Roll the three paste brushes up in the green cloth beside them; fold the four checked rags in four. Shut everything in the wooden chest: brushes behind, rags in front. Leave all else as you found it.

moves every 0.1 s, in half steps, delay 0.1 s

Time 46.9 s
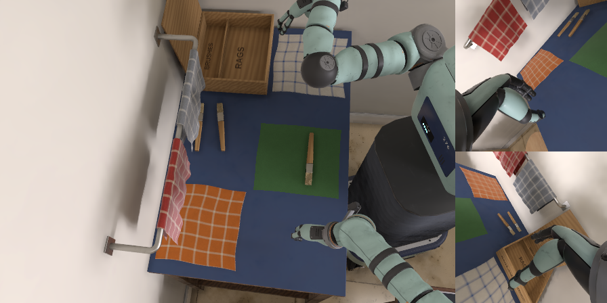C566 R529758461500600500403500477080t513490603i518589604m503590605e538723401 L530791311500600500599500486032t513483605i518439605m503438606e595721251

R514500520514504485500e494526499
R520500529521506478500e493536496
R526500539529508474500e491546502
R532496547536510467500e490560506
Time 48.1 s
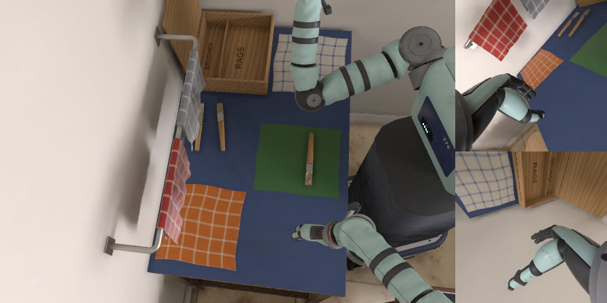C566 R543735488568517572434558548080t513490603i518589604m503590605e539772406 L530791311500600500599500486032t513483605i518439605m503438606e595721251

R402408420615476455500e566632524
R378440387616464453500e581630533
R384476389608460441500e589622560
R414500427602476425500
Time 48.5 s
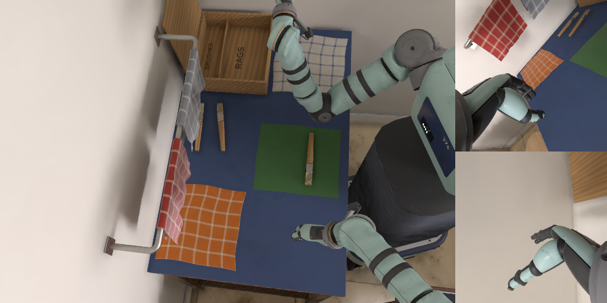C566 R520716469545436562436526573080t513490603i518589604m503590605e555798414 L530791311500600500599500486032t513483605i518439605m503438606e595721251

R449510465604498413500e597590640
R467516466614514409500e607566665
R466530426634532410500e612530682
R458550390654556421500e595486684
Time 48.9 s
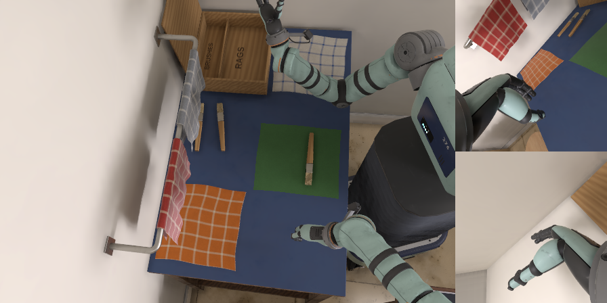C566 R506717454485402489447499585080t513490603i518589604m503590605e577813447 L530791311500600500599500486032t513483605i518439605m503438606e595721251

R454578380661570443500e568450668
R453612393665570463500e553426650
R462648415669560478500e544406636
R482684428678536486500e535396615
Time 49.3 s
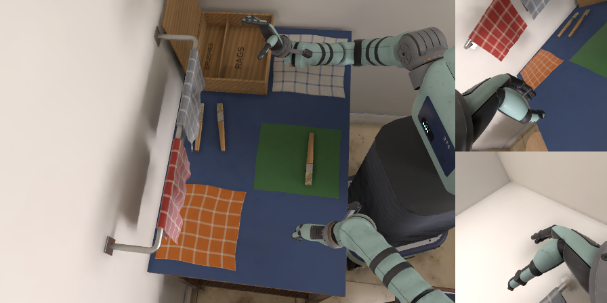C566 R494741428431478431473420553080t513490603i518589604m503590605e589799479 L530791311500600500599500486032t513483605i518439605m503438606e595721251

R504680429649500479500e512424571
R516638432593476464500e489468522
R516598440550476452500e475500492
R510578455535490449500e470510481
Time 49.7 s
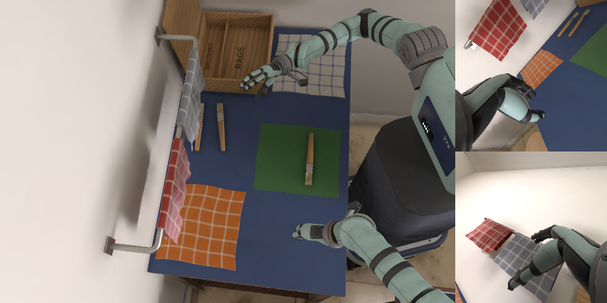C566 R494779413436551442458414470080t513489603i518589604m503590605e589792486 L530791311500600500599500486032t513483605i518439605m503438606e595721251

R504570472530502450500e469514476
R502560490527512453500e471514475
R499550504526520459500e473514475
R497540514523526464500e473512475
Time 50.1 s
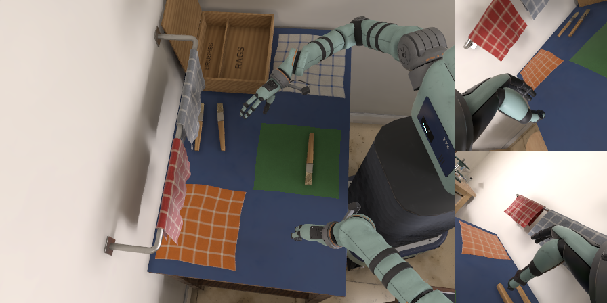C566 R495796409459581459430443457080t513489603i518589604m503590605e584795480 L530791311500600500599500486032t513483605i518439605m503438606e595721251

R494532519521530470500e475512476
R492522525520534478500e477510476
R494514527516534483500e479510477
R496508526513532487500
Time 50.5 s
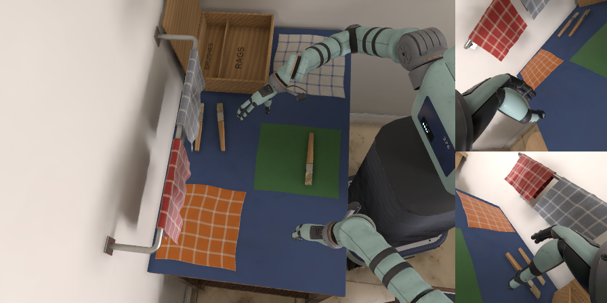C566 R493804414470593480411465469080t513489603i518589604m503590605e579798475 L530791311500600500599500486032t513483605i518439605m503438606e595721251

R496502526512530491500
R496496524510528494500
R497496520509524496500
R499496514507518497500
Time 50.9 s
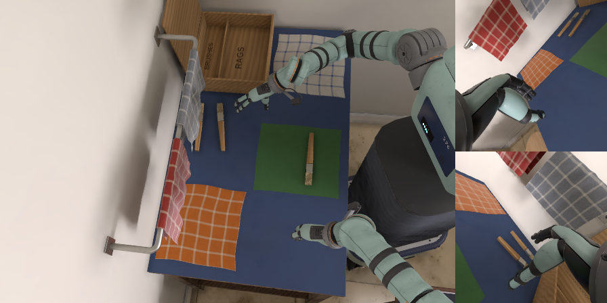C566 R492805420474596493404473488080t513489603i518589604m503590605e576799472 L530791311500600500599500486032t513483605i518439605m503438606e595721251

R500496510504512499500
R501496506502508500500
hold
hold
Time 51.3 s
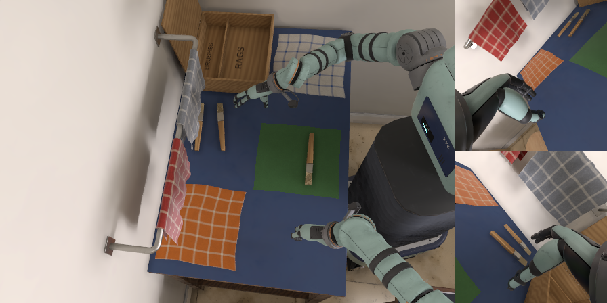C566 R492805423474597498404474495080t513489603i518589604m503590605e576800470 L530791311500600500599500486032t513483605i518439605m503438606e595721251

hold
hold
R504494499
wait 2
R502496499
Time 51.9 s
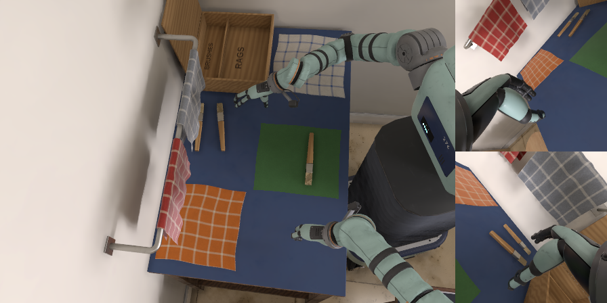C566 R492804422474597498404474495080t513489603i518589604m503590605e576800470 L530791311500600500599500486032t513483605i518439605m503438606e595721251

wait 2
R494502501500500498500t500505501i500495501m500495500
R484508498501500494500t500510501i500490501m500489500
R470518497500500490500t500511501i500488501m500488500
R456526496501500488500t500513500i500488500m500488500
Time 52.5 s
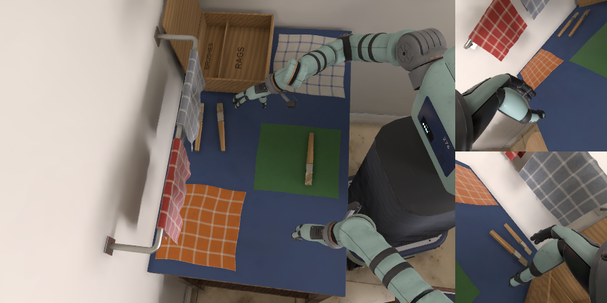C566 R489806422477597499403477495072t513496605i518581606m504582605e572799469 L530791311500600500599500486032t513483605i518439605m503438606e595721251

R448530496501500488500t500512500i500489500m500488500
R446532496501500488500t500504500i500499500m500496500
R446534496501500486500t500510500i500494500m500496500
R446534496501500486500t500502500i500498500m500498500
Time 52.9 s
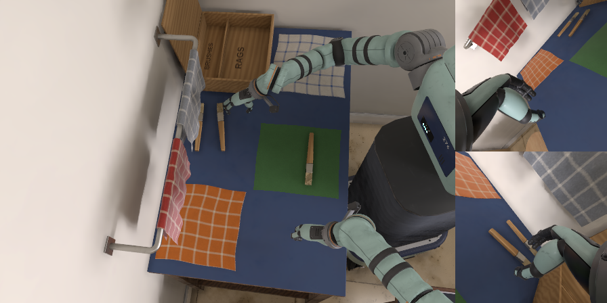C566 R477814421488599499401488495051t513507605i518572606m504571605e563796462 L530791311500600500599500486032t513483605i518439605m503438606e595721251

R446532496501500488500t500504500i500496500m500495500
R451526497501500488500t500506499i500496499m500497499
R466520496500500492500t501519497i500488499m500494499
R480510497501500496500t500503500i500497500m500498500
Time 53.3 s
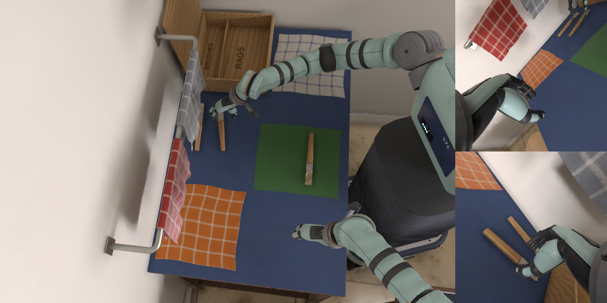C566 R466821420499600500400499495039t513514604i518566605m504567605e555792455 L530791311500600500599500486032t513483605i518439605m503438606e595721251

R492502500t500494501i500503501m500500501
Ri500506500
Ri500503500
hold
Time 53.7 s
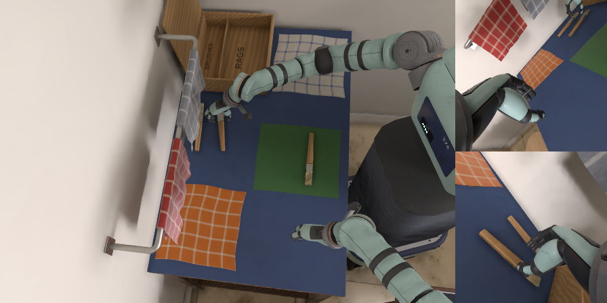C566 R464823420500600500400500495040t513513605i518566605m504566605e554792454 L530791311500600500599500486032t513483605i518439605m503438606e595721251

hold
R500502500
R500508500
R502516500
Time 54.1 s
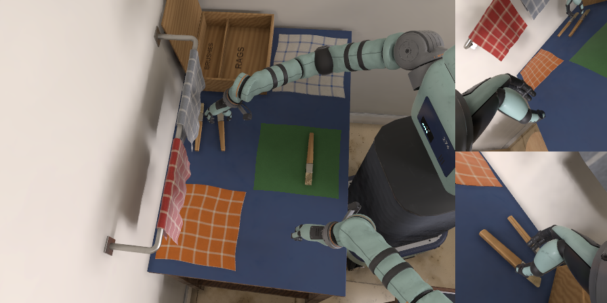C566 R464824420500600500400500495041t513512605i518567605m504566606e554792453 L530791311500600500599500486032t513483605i518439605m503438606e595721251

R502524500
R500528500
R500530500
R500530500
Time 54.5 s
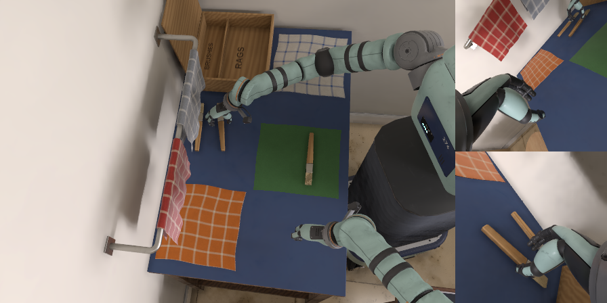C566 R464831420500600500400500495041t513512605i518567605m504566606e555794452 L530791311500600500599500486032t513483605i518439605m503438606e595721251

R500526500
R502518500
R502510499
R502504499
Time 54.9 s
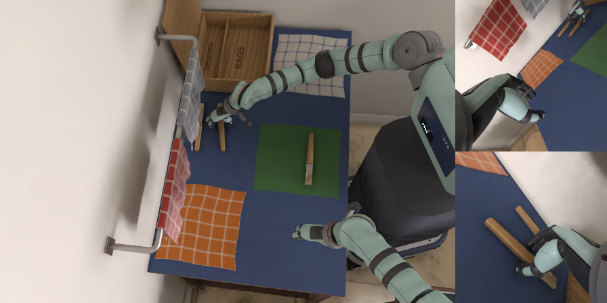C566 R463836420500600500400500495041t513512605i518567605m504566605e555795451 L530791311500600500599500486032t513483605i518439605m503438606e595721251

hold
Rm500501500
hold
Rt500504500i500497500m500497500
R502498500t500505500i500495500m500495500
hold
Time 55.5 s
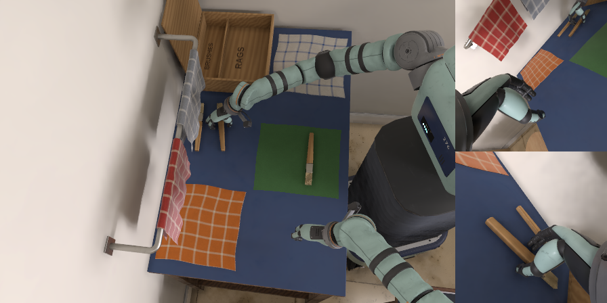C566 R463836420500600500400500495038t513513605i518565606m504564605e555795451 L530791311500600500599500486032t513483605i518439605m503438606e595721251

Rt500506500i500495500m500495500
Ri500494500m500495500
Rt500506500i500494500m500495500
Rt500506500i500494500m500495500
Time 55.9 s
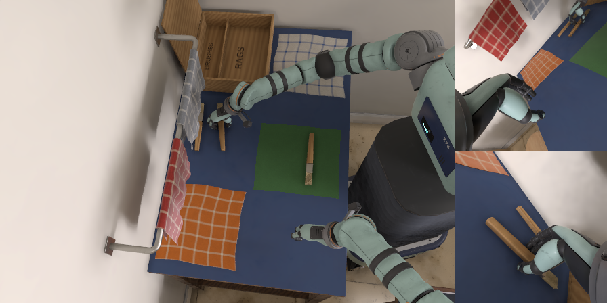C566 R464836420500600500400500495028t513517605i518558606m504558605e555795451 L530791311500600500599500486032t513483605i518439605m503438606e595721251

Rt500507499i500494500m500495500
Rt500508499i500494500m500495500
Ri500494500m500495500
Rt500500499i500493500m500499500
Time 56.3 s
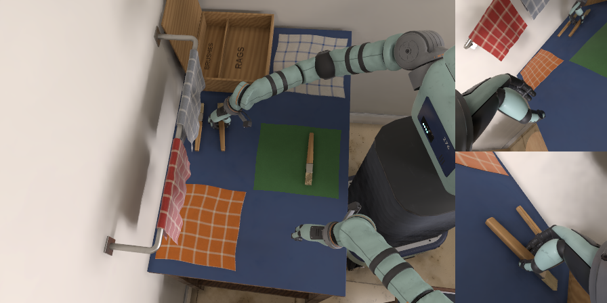C566 R463836420500600500400500495018t513523605i518553606m504553606e555795451 L530791311500600500599500486032t513483605i518439605m503438606e595721251

Rt500503499i500497499m500499499
Rt500508498i500495497m500498498
Rt501513497i500493497m500496498
hold
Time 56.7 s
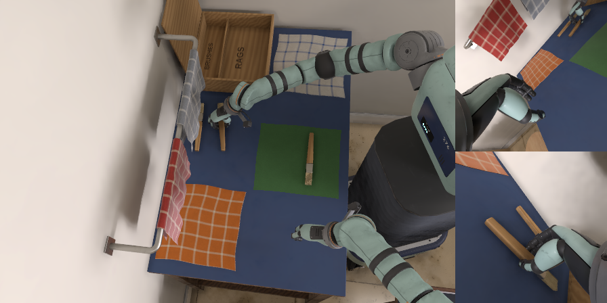C566 R463836420500600500400500495016t513523604i518552605m503553605e555795451 L530791311500600500599500486032t513483605i518439605m503438606e595721251

hold
R504492499
R505486497
R507474496
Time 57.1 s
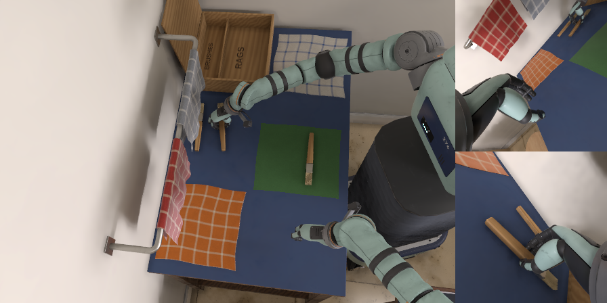C566 R464835419500600500400500495016t513523604i518552606m503553605e555795451 L530791311500600500599500486032t513483605i518439605m503438606e595721251

R512464494
R516460493
R521462490499500498500
R530470484499502496500
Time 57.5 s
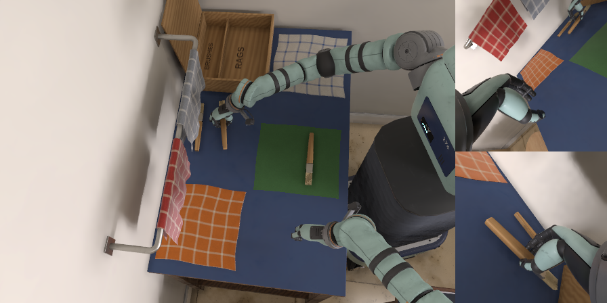C566 R467828418500600500400500495016t513523604i518552606m503553605e556795453 L530791311500600500599500486032t513483605i518439605m503438606e595721251

R542480479499502494500
R553490475500504492500
R560494471500504490500
R565496470500504490500
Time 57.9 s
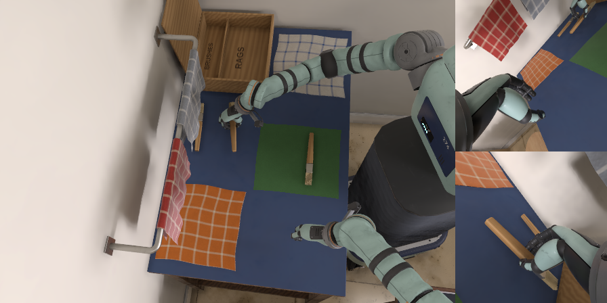C566 R478825413505600500400505497016t513523604i518552606m503553605e559798453 L530791311500600500599500486032t513483605i518439605m503438606e595721251

R565498470498506489500
R563498469499506487500
R565498468501504488500e513516489
R565498468500504490500
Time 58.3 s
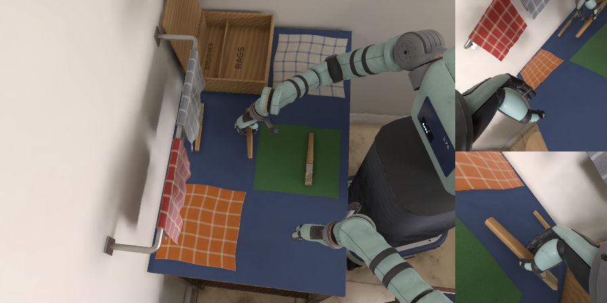C566 R492825406513599499401513501016t513523604i518552606m503553605e564803451 L530791311500600500599500486032t513483605i518439605m503438606e595721251

R565498470498506489500
R565496470499506487500
R565498470501504488500
R563498467501504488500
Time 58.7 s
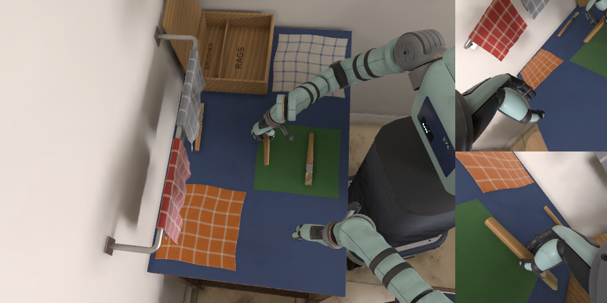C566 R506825399520598498402520505016t513523604i518552606m503553605e569808447 L530791311500600500599500486032t513483605i518439605m503438606e595721251

R563498467498506489500
R565498470498506489500
R565498470501504488500
R563498469501504488500
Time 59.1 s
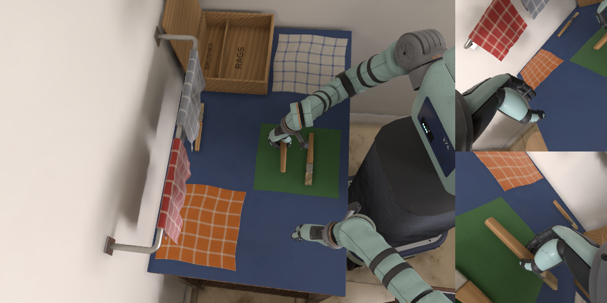C566 R520825393528596497404528509016t513523604i518552606m503553605e575813440 L530791311500600500599500486032t513483605i518439605m503438606e595721251

R560500471500504490500e528518459
R549504476500504492500e516508483
R537510482499504494500e500498510
R523518491e495496519
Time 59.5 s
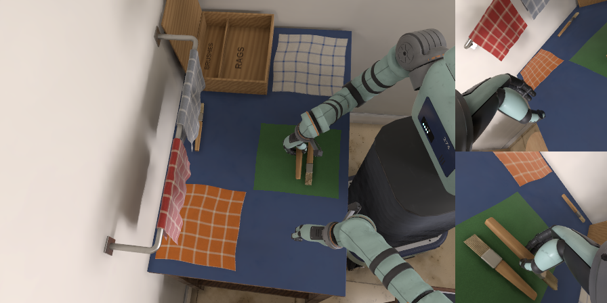C566 R531827387533594496406533512016t513523604i518552606m503553605e579816436 L530791311500600500599500486032t513483605i518439605m503438606e595721251

R509522498501500496500
R504522501
R502520500
R502514500
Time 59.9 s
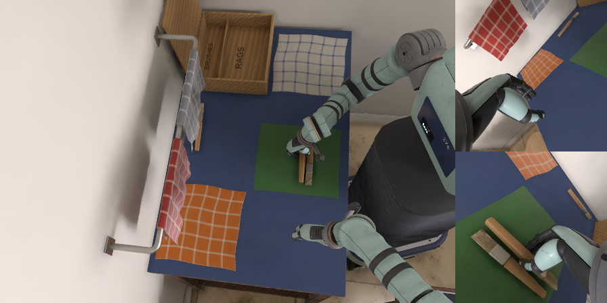C566 R532832387534594496407535512016t513523604i518552606m503553605e579816439 L530791311500600500599500486032t513483605i518439605m503438606e595721251

R502508500
hold
hold
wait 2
R506496501
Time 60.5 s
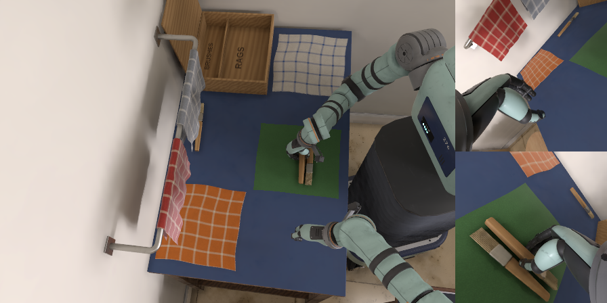C566 R532834387534594496407535512016t513523604i518552606m503553605e580816440 L530791311500600500599500486032t513483605i518439605m503438606e595721251

R508496502
hold
R504498501
Rt502511497i499492497
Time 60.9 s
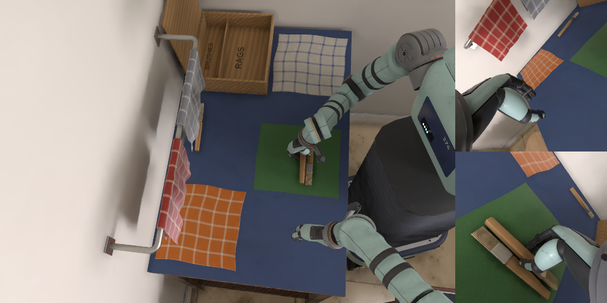C566 R533834387534594496407535512016t513523604i518552606m503553605e580816440 L530791311500600500599500486032t513483605i518439605m503438606e595721251

hold
hold
hold
R501496502
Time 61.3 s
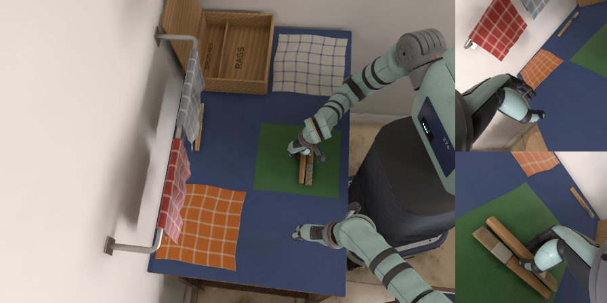C566 R533834387534594496407535512016t513523604i518551605m503552605e580816440 L530791311500600500599500486032t513483605i518439605m503438606e595721251

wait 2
R501498502t501508498i500494498m500498499
Rt500503500i500498500m500499500
Rt500499500i500501500m500501500
Rt500499500i500501500m500501500
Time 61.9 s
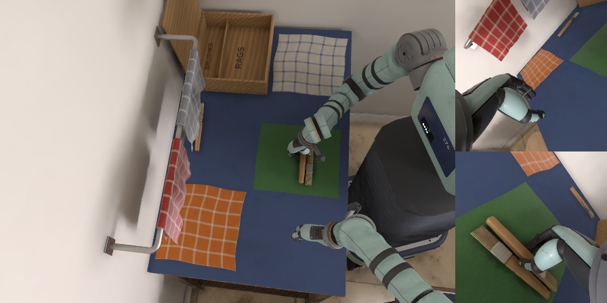C566 R533834387534594496407535512017t513522605i518552606m503553605e580816441 L530791311500600500599500486032t513483605i518439605m503438606e595721251

Rt500498500i500502500m500502500
Rt500498500i500502500m500503500
Rt500495500i500506500m500506500
Rt500497500i500506500
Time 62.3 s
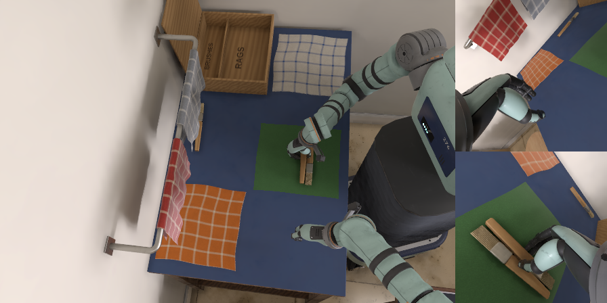C566 R533834387534594496407535512024t513519605i518555606m503557605e580816441 L530791311500600500599500486032t513483605i518439605m503438606e595721251

Rm500504500
hold
hold
hold
R500492500500500502500
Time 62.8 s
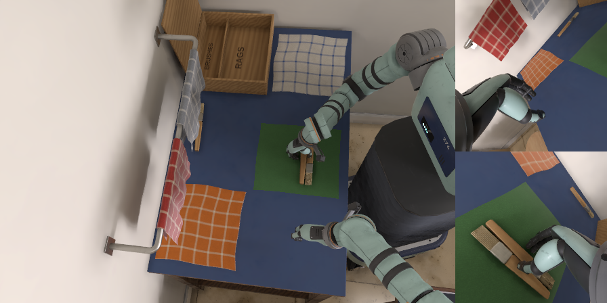C566 R533834387534594496407534512030t513518605i518560606m503561605e580816441 L530791311500600500599500486032t513483605i518439605m503438606e595721251

R500486500
R498480501500500502500
R495474503501500504500
R493470503e487494493
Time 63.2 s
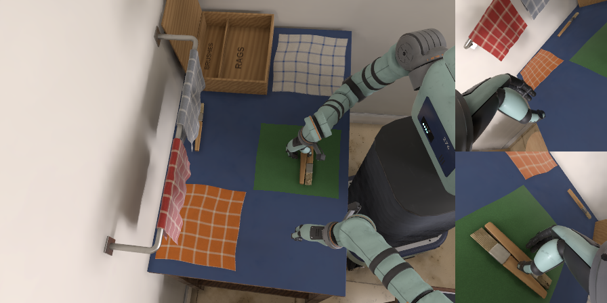C566 R532830387532595496406533512030t513518605i518560606m503561605e580816439 L530791311500600500599500486032t513483605i518439605m503438606e595721251

R494470501499498504500e480490499
R498478500e480490508
R500486502e481490510
R500490502
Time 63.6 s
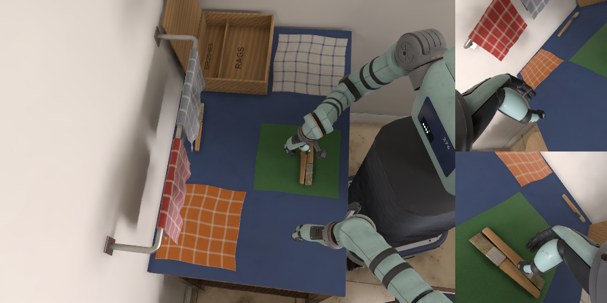C566 R531826387531595496406531511030t513518605i518560606m503561605e576814440 L530791311500600500599500486032t513483605i518439605m503438606e595721251

hold
hold
R492496506501500502500t500499500i500502500m500502500e487490513
R478496513503500507500t500494500i500506500m500506500e477480528
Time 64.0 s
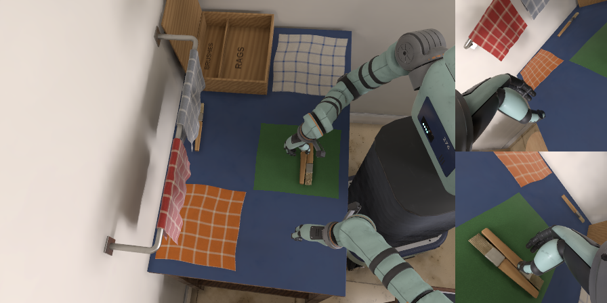C566 R530825388530595496405530511030t513518605i518560606m503561605e574813442 L530791311500600500599500486032t513483605i518439605m503438606e595721251

R458496521502500511500i500506500e477480529
R442496528501498515500
R433494532500498516500
R426494534500498518500
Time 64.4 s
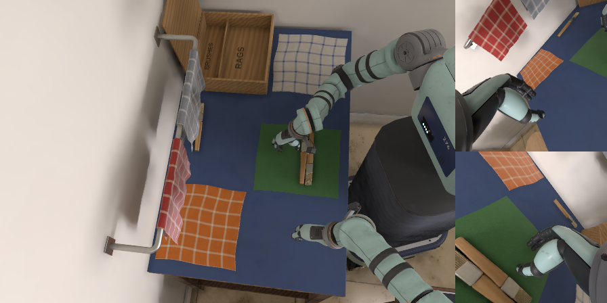C566 R517825393521598498403521511041t513512605i518566606m503566605e569808448 L530791311500600500599500486032t513483605i518439605m503438606e595721251

R424494536501498521500e483478527
R423494538501498521500e486480523
R426496536501498521500e483476527
R426496536501498521500
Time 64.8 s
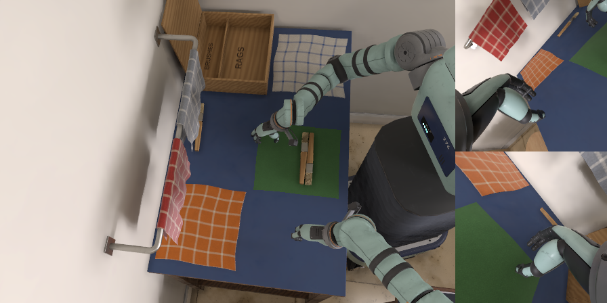C566 R499825401507600499401507509042t513512605i518566606m503567605e565803454 L530791311500600500599500486032t513483605i518439605m503438606e595721251

R426496536502498519500
R424494536501498521500
R426496536501498521500
R426496536501498521500
